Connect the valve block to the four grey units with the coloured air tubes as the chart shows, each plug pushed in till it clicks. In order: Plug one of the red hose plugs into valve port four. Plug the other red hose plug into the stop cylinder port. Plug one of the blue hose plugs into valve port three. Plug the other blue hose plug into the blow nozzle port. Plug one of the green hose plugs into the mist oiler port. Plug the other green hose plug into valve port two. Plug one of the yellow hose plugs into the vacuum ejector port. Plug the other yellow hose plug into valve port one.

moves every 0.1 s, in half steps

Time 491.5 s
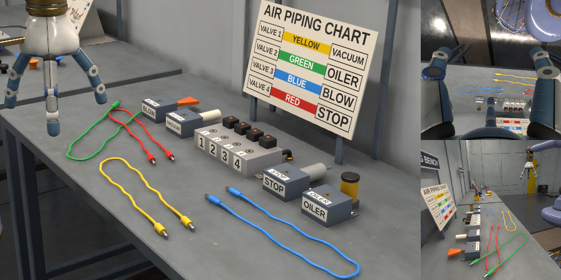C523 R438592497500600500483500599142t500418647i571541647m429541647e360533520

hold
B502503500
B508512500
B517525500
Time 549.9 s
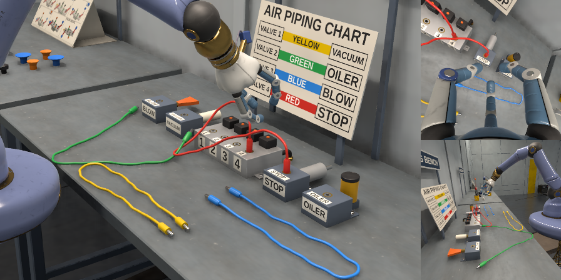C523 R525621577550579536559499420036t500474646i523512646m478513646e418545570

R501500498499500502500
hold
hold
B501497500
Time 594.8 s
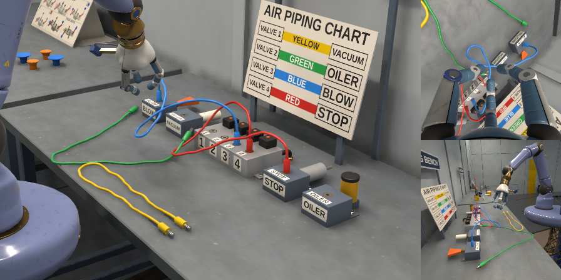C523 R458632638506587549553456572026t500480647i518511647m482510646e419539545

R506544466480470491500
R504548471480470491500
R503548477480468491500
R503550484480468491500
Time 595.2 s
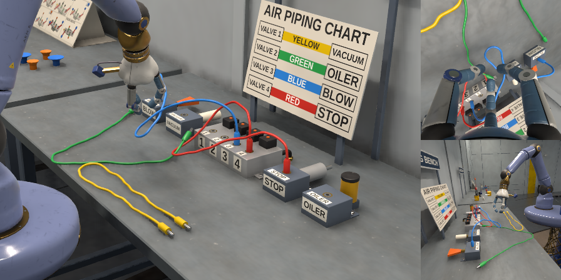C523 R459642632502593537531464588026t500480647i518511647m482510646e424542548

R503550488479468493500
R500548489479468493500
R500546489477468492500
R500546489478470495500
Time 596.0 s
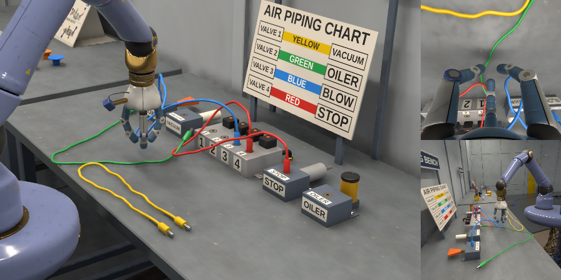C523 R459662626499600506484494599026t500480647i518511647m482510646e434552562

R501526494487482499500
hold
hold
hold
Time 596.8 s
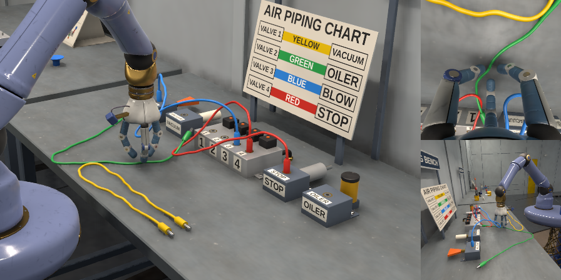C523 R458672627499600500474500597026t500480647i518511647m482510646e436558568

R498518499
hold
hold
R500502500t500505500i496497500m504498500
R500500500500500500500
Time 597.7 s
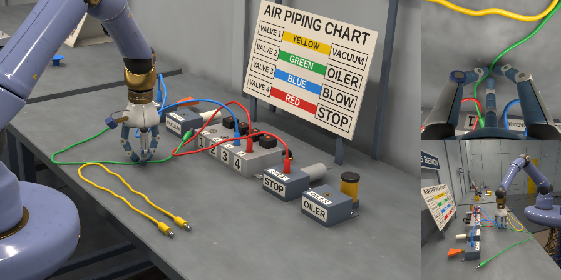C523 R458674627500600500474500596011t500488647i512507647m487507646e437559569

Rt500505500i495497500m504498500
R500504500t500505500i495497500m504498500
Rt500505500i495497500m505497500
Rt500507499i494497499
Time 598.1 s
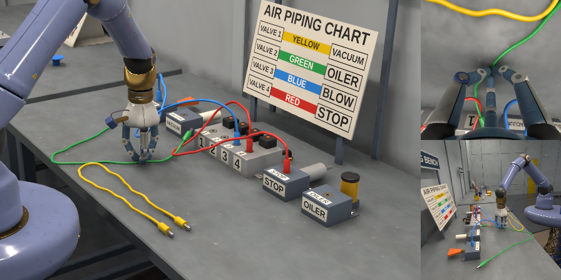C523 R458673627500600500474500596006t500491648i509505648m489506648e437559569

Rt500508499i493496499m507496499
Rt500503498i496498498m506497498
Rt500517490i480488486m520488487
R500508500t500530480i465480470m534480471
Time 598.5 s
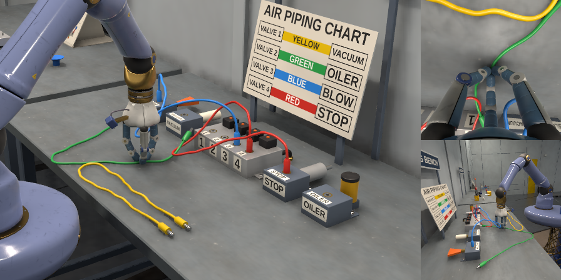C523 R458673627500600500474500596002t500492648i507504648m491505648e437559568

R498502499t500538471i459476456m542476456
R498494499t500536472i461477458
R500482500m538478459
R501470498
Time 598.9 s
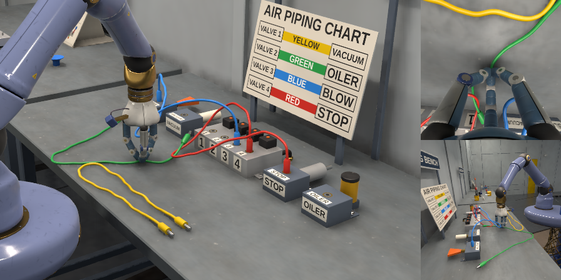C523 R458672627500600500474500596000t500494648i505503647m495503646e436558568

R501478498
R500492500
hold
hold
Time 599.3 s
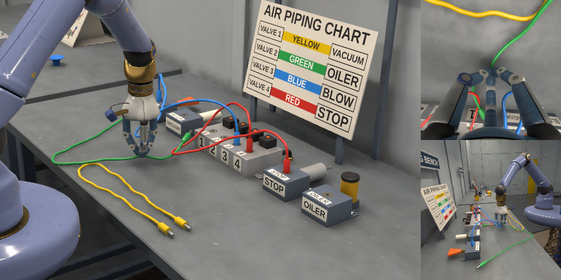C523 R458669627500600500474500596000t500494648i505503647m495503647e436557567

R498500504i462478459m537479460
R499504508t500526481i470483472m529483473
R499508506t500506493i491495491m509495491
R499510502t500491498i508504499m493504499
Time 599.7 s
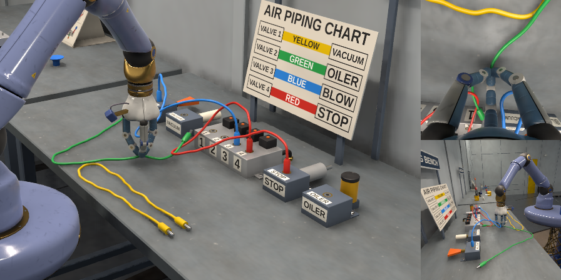C523 R458670628500600500474500596000t500493647i506503647m494503646e436558568

R500512500t500489499i510506500m490506500
R500514500t500489500i511507501m488506502
R500514500t500495501i506504502m493504502
R500514500i502501501m498501501
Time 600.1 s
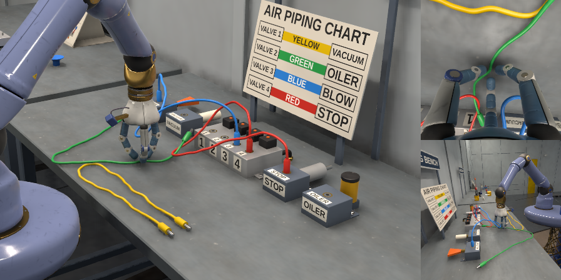C523 R458673628500600500474500596020t500482646i515509646m485509646e436559569

hold
Ri499499500
Rm501500500
hold
Rt500502500i497498500m503499500
Rt500505500i495497500m504498500
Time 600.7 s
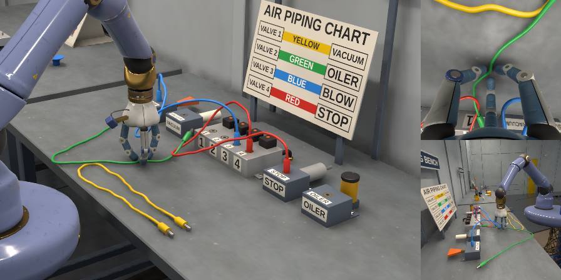C523 R458674629500600500474500596018t500483646i515508647m485509647e437560569

Rm504498500
Rt500505500i496498500m504497500
Rt500506498i492495496m508495496
Rt500517490i478487484m522487485
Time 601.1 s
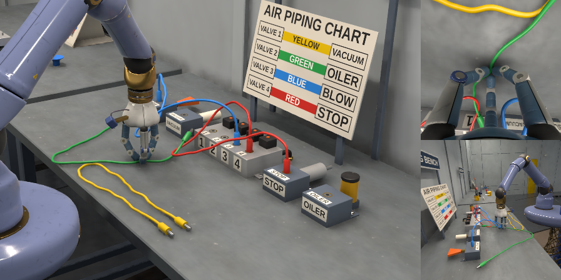C523 R458674628500600500474500596005t500489646i509505646m490505646e437560569

R496502498t500525484i470483474m530483475
R483502493500504500500t500519489i478487483m523487483
R469500486500510500500t500512494i485492491m516491490
R455500478500514500500t500510495i487493492m513492492
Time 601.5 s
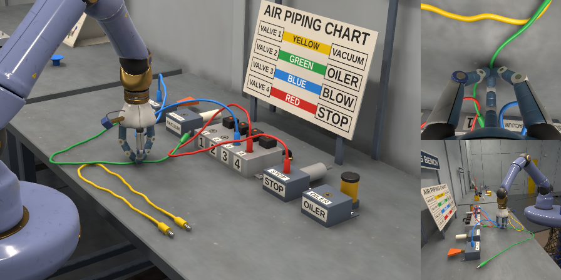C523 R455674627500600500477500597000t500490645i506503645m493505645e435558569

R446500474500518500500i488493492
R440500478500518500500t500510495i489494493m510493494
R438500486500518500500t500508496i490495494m507494495
R437500494499518502500t500507496i492496495m505495496
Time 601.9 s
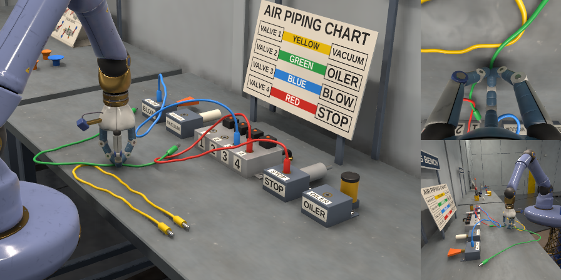C523 R443674623501600501490499599000t500490646i506503645m496504644e428553568

R436500503499518502500t500506497i493497496m503496497
R440500513497518501500t500505498i494497497m502497498
R440500522500518500500
R442502527500520500500
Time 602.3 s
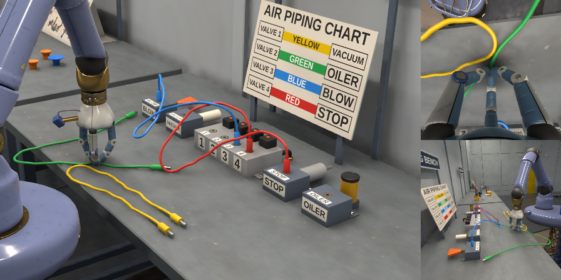C523 R430674625500600500503500600000t500490646i507503645m495504644e421552570

R445502531500520500500t500504498i495498498m502498499
R450502530500516500500i496498498
R457502525500514500500t500503498m501498499
R474500515t500502499i497499499m501499500
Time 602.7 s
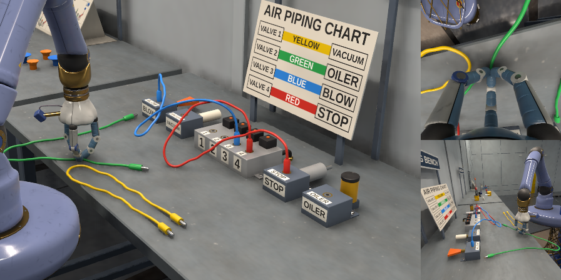C523 R419674631501600500516500599000t500490646i507503646m494504644e415553575

Rm500499500
Rt500503499i497499498m501498499
hold
Ri497499499m501499500
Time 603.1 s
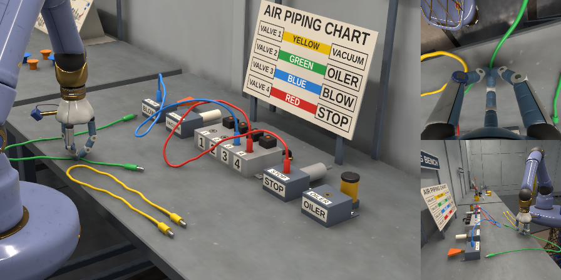C523 R418674632501600500517500599001t500490646i507503646m494504645e414553575

Rt500502499i498499499m500499500
Rt500500499i500500499m498500500
R500498500t500493500i506504500m492504501
Rt500487501i513508501m486507502
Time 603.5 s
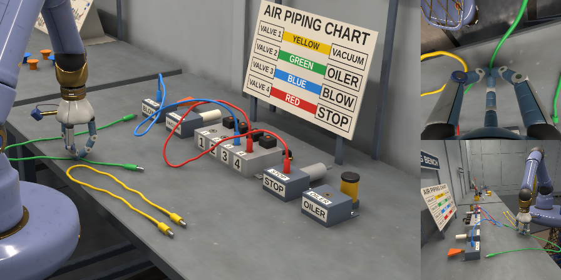C523 R418674632500600500517500599004t500488646i508504645m492505645e414553575

R501496498t500486501i514509502m486508502
R503484497
R508468497500502496500i505503500
R522452490500504491500
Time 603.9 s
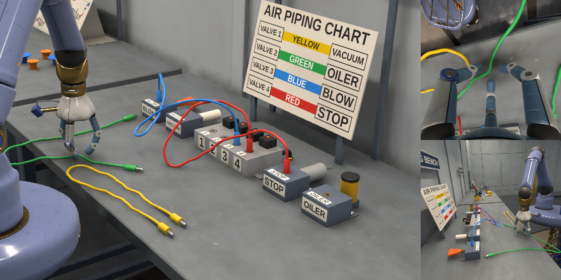C523 R419670631502600500517500599034t500475647i521513647m479512647e413551573

R541440481498504488500
R565446471499506487500
R583466464498506484500
R593484462498506484500
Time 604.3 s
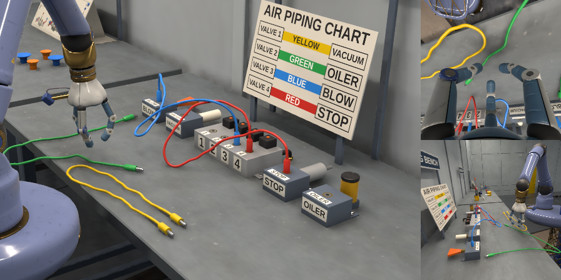C523 R432660626511599500521498598035t500474647i522513646m478513647e412546565

R596498459496506483500
R583510464497504486500
R565524471497504488500
R540524483
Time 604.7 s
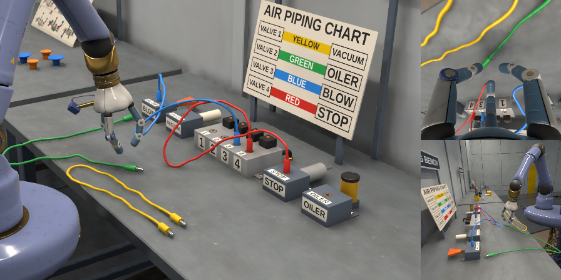C523 R449662618520598497524498597035t500474647i522513646m478513647e415546564

hold
R503502497499500497500
hold
hold
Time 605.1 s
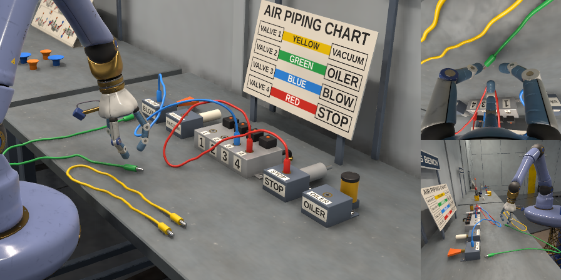C523 R452663617522597496524498597035t500474647i522513646m478513647e416546565

R499514502500502500500
R499538506500506500500
R499550508
R498542504
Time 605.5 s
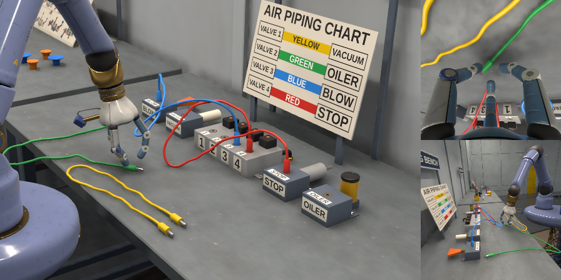C523 R452670618522597495527498596035t500474647i522513646m478513647e417550570

R500524500
R501510498
hold
Ri502501501
Rt500501500m501499500
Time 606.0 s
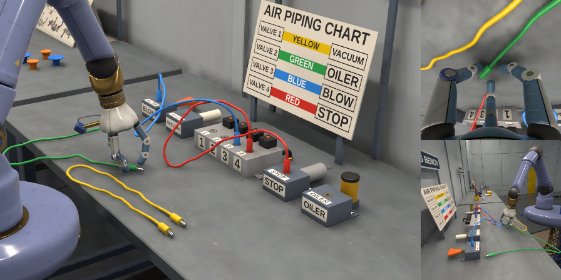C523 R451673618522597496527498596034t500474647i521512645m478513647e417551571

Rt500505500i498499501m505497500
R500502500500502500500
Rt500505500i498498501m505497500
Rt500505500i498498501m505497500
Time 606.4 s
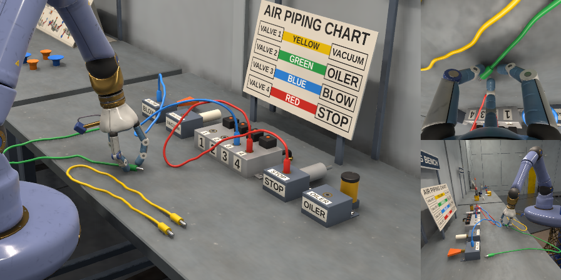C523 R451673619522597496528498596024t500480647i518511646m483510647e417551571

R501504498t500505500i498498501m505497500
R501506498t500505500i497498501m505497500
Rt500501500i497498501
Ri498498501m501499499
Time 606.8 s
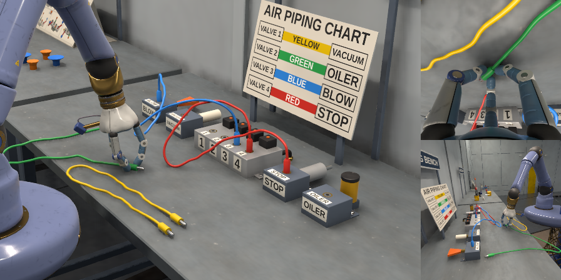C523 R451673619522597496528497596017t500483647i514508646m486508648e417551571

R503506499t500509495i493495496m511493493
Rt500523488i479487485m526484481
R501506498t500532479i467481471m536478467
Rt500533477i467480468m533478466
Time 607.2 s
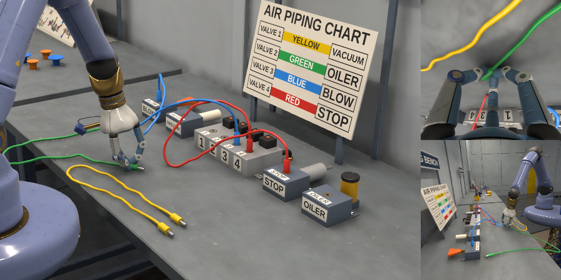C523 R452674618522597496528498596007t500485646i509508643m498508643e417551572

Ri469480471m528477470
Rt500532478i470480471
R502496501
R500486500
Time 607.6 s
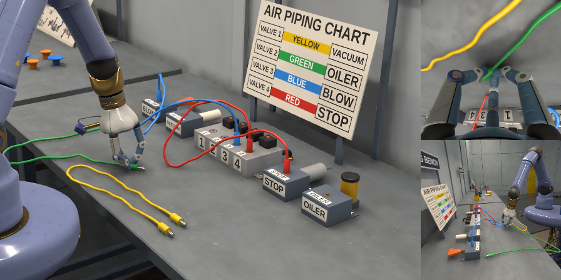C523 R452673618522597496528498596007t500486645i509508643m499509643e417551572

R500466500t500529481i472481475m524478474
R500444500t500524486i478485482m519482481
R500448500t500523487i479485483m518482482
R500474500t500525485i477484481m519481480
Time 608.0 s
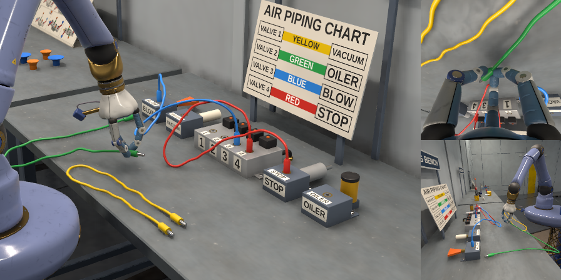C523 R452664618522597496528497596008t500485646i509508643m498508643e416547566

Rt500524486i478485483m518482482
hold
hold
R504492491506506501500
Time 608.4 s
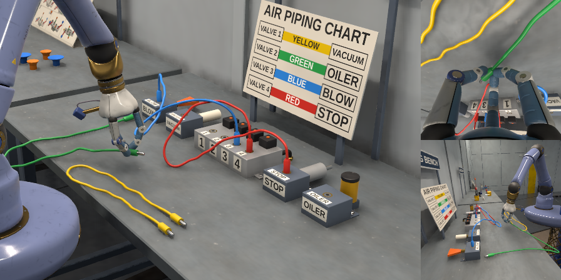C523 R452664618522597496528497596008t500485646i509508644m498508643e416547566

R512478477517518501500
R519468467525526502500
R520464463527530503500
R520464463526530505500
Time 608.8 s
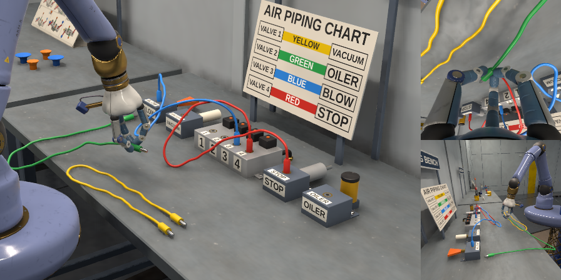C523 R455657612521597509546482587008t500485646i509508644m498508643e414542556

R521464461526528505500
R524466460526528505500
R526466459525528507500
R531468459525528509500
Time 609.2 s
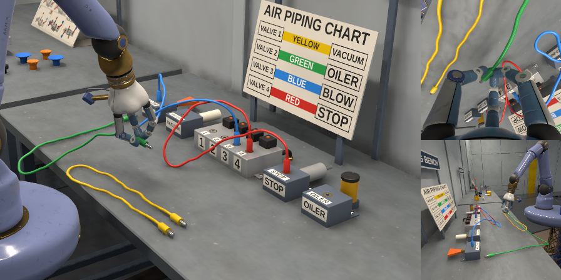C523 R460650604520595524563469571008t500485646i509508644m499508643e411537543

R534472456526528509500
R539476456526528509500
R544478454526528509500
R547482453526528511500
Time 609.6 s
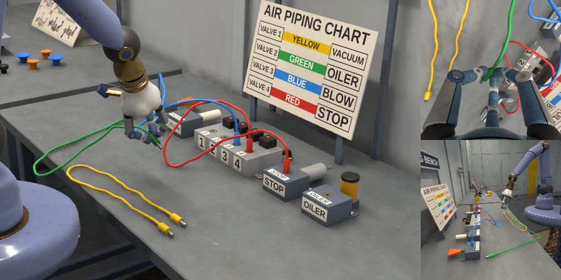C523 R469645595520590538578462549008t500485646i510508644m499508643e408535534

R549484452526528511500
R554488451526528511500
R556488450526528511500
R560486448526526509500
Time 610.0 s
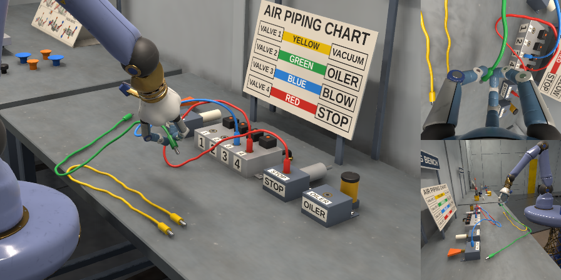C523 R480642585522584550589462525008t500485646i510508644m499508643e411535530

R561486444528526510500
R564486443528528512500
R567486442526528511500
R570484439526526509500
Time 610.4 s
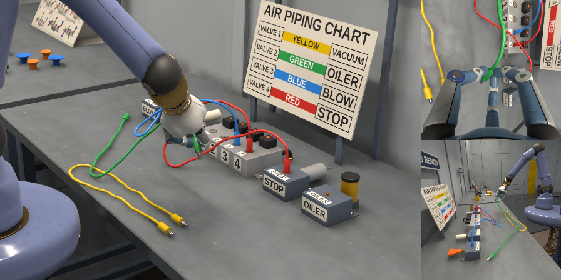C523 R494639573526575561594467500008t500485646i510508644m499508643e418536527

R572484435527526507500
R574484434530528506500
R577484433528528506500t500527484i475483479m521480478
R585488441529528504500t500525485i476484481m519481480
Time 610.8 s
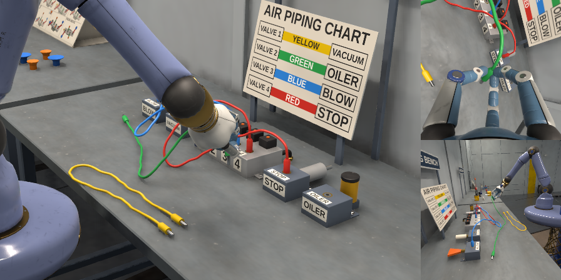C523 R511635559535563569594475475007t500485646i510507644m499508643e428540523

R592494453530528502500t500528482i473482477m522479476
R599502473529528498500t500531480i470481473m525478472e567538486
R601508494528528495500t500532478i469480471m526477470
R599516513528528495500
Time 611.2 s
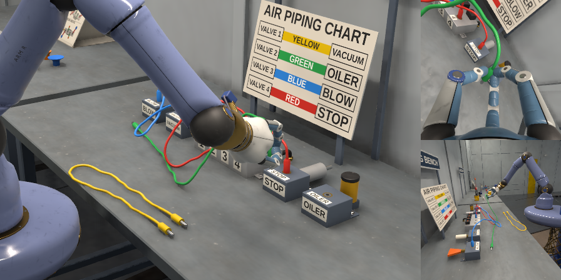C523 R532635555549548573587482453007t500486646i510507644m499509643e442548519

R596520524527530492500
R591526531526530490500
R585532530527530488500
R572544525527528488500
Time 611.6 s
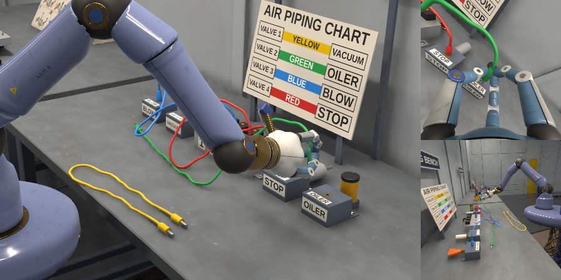C523 R552641560566530569574488434007t500486646i510507644m500509643e455559519

R557558520524526489500
R536560513517520490500
R517552507
R504532506
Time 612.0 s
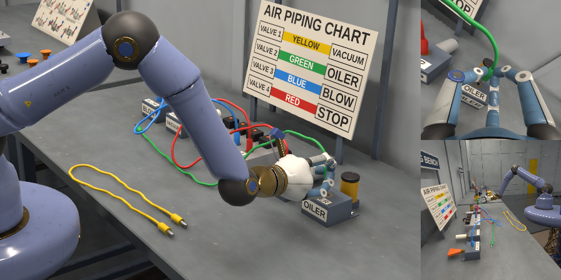C523 R559651562574520564566491426007t500486646i510507644m500509642e465572519

R500514504t500529481i471482475m523478474
Rt500524486i477485482m518481482
Ri477485483m517482483
hold
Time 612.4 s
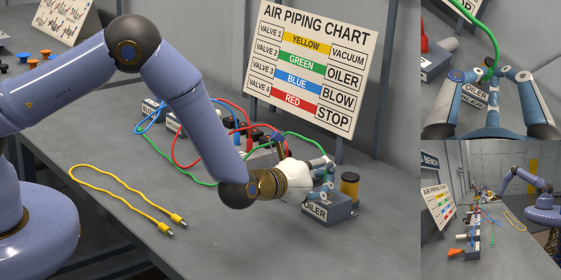C523 R559652562575519564566491425008t500486646i510507644m499509643e466573520

Rt500524486m517482482
hold
R499498502
hold
hold
R500500500
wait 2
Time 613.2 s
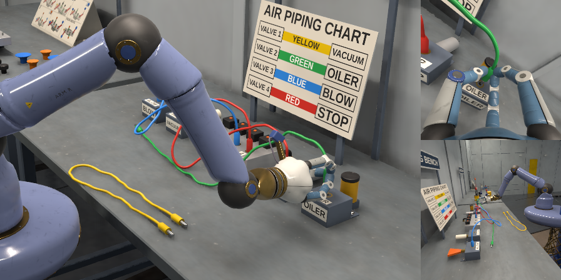C523 R559652562575520564566491425008t500486646i510507644m499509643e466573520

hold
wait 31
R500500500504502502500
R504504500515504506500
R510508498525504513500
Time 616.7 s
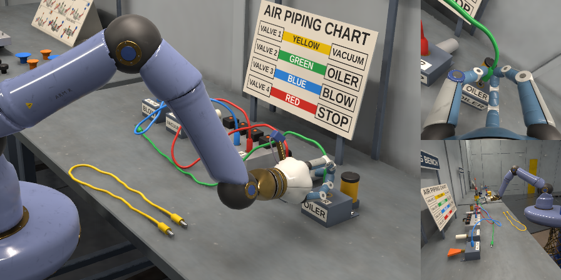C523 R559653563575518564565496424008t500486646i510507644m499509643e467574519

R510506498519504511500
R503502499507502503500
hold
hold
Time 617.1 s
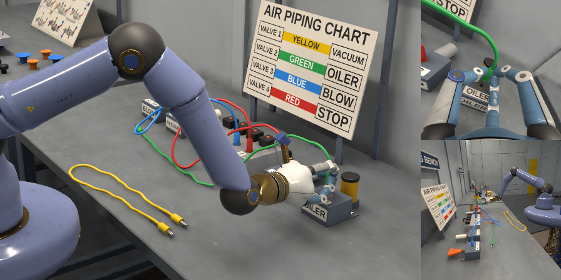C523 R560653562575516564564505423008t500486646i510507644m499509643e468576518

Rt500527483i474483478m520480478
Rt500525485i475484480m519481480
Ri476485481m518481481
hold
Rt500524486i477485482m517482482
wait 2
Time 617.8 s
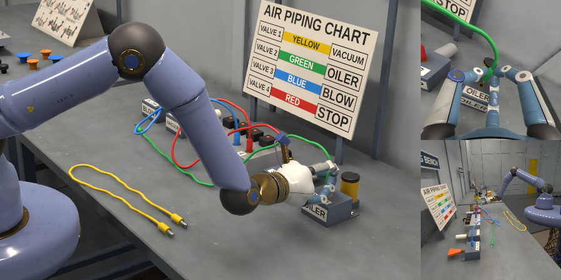C523 R560653562575516564564505423008t500486646i510507644m499509643e468576518

R499500497497500503500
R499500497494500504500
R501502498
R502506501
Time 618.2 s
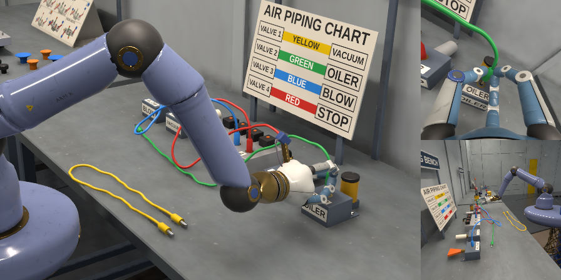C523 R560654562575519563564504423008t500486646i510507644m499509643e467575518

R504510502
R504510502
R502508501
R501508498
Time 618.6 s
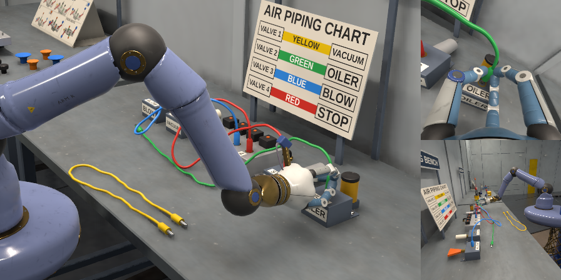C523 R561656562575519564564504423008t500485646i510507644m499509643e468577519

R499506497
Rt500525485i475484480m519481480
Rt500528482i472482476m522479476
Rt500531479i469481472m524477472
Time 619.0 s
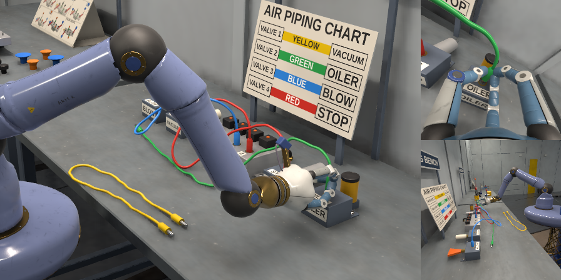C523 R560656562575519564564504423008t500486646i510507644m500509643e469577518

Rt500532478i468480470m526477470
R502502501498500504500
R502502501490500513500
R502502501479500524500
